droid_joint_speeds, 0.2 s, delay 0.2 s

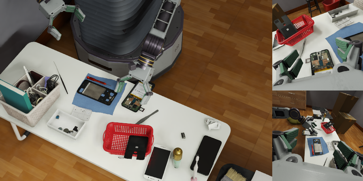R joints 11 20 -29 115 -117 63 -37, 491 54 263, 21 86 -47, 96 -26 -6, 112. L joints -16 1 12 106 20 -42 160, 550 339 53, 78 -3 -63, -4 -100 1, 108. Torso joints 96. Camera 1414 900 1558, -49 -30 -82, -48 87 -3

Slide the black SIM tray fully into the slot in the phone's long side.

[0.00, 0.00, 0.00, 0.00, 0.00, 0.00, 0.00, 0.00, 0.14, -0.11, 0.15, -0.21, 0.15, 0.02, -0.30, 0.04, -0.001]
